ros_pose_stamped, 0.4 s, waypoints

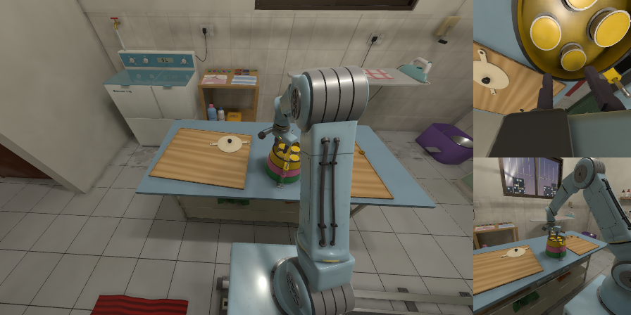R 564 24 176, 1 -1 -100, -79 -62 0, 46. Base. Camera 19 188 675, 67 3 -74, 4 -100 0
pose: {position: {x: 0.5638, y: 0.0245, z: 0.1764}, orientation: {x: 0.899, y: -0.437, z: 0.007, w: 0.002}}
gripper: {position: 0.0462}
base: {forward: 0.0000, left: 0.0000, turn_left: 0.000}

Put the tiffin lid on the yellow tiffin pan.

pose: {position: {x: 0.6169, y: 0.1085, z: 0.1751}, orientation: {x: 0.976, y: -0.213, z: 0.045, w: 0.010}}
gripper: {position: 0.0382}
base: {forward: 0.0000, left: -0.0003, turn_left: 0.000}
